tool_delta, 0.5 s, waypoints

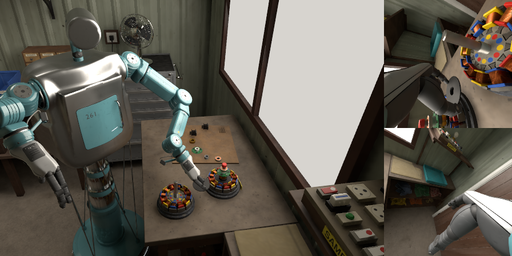R -344 523 513, 0 100 0, 79 0 -62, 96, tips 15 -12 123, 21 106 124, 4 106 125. L 58 874 916, 46 86 22, -47 3 88, 42, tips 15 -8 125, 15 -86 125, 6 -45 64. Base. Camera 960, 1 54 84, 100 -2 0

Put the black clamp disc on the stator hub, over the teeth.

R500500500500500500500 L498500497499500500484t501494500i501508500m500500500 B500500500
